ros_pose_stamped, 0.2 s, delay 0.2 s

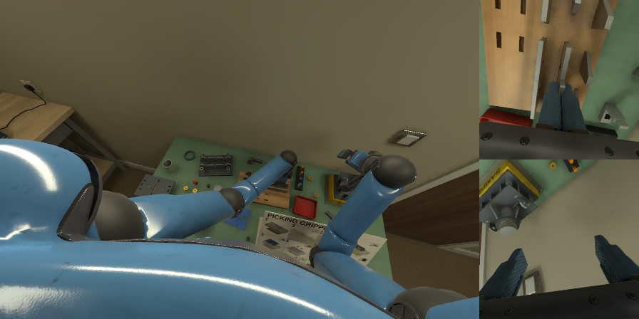R 501 -290 384, 61 -10 -79, 38 91 18, 94. L 518 -77 74, 0 -1 -100, 100 6 0, 6. Base. Camera 98 18 902, 51 14 -85, 27 -96 0
right_pose: {position: {x: 0.5008, y: -0.2899, z: 0.3841}, orientation: {x: 0.216, y: 0.921, z: 0.019, w: 0.325}}
right_gripper: {position: 0.0940}
left_pose: {position: {x: 0.5177, y: -0.0767, z: 0.0737}, orientation: {x: 0.684, y: 0.730, z: -0.001, w: 0.003}}
left_gripper: {position: 0.0058}
base: {forward: 0.0000, left: 0.0000, turn_left: 0.000}

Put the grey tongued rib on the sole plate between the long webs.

right_pose: {position: {x: 0.5003, y: -0.2898, z: 0.3844}, orientation: {x: 0.216, y: 0.921, z: 0.019, w: 0.325}}
left_pose: {position: {x: 0.5209, y: -0.0636, z: 0.1341}, orientation: {x: 0.658, y: 0.753, z: -0.001, w: 0.004}}
left_gripper: {position: 0.0000}
base: {forward: -0.0002, left: 0.0001, turn_left: 0.000}
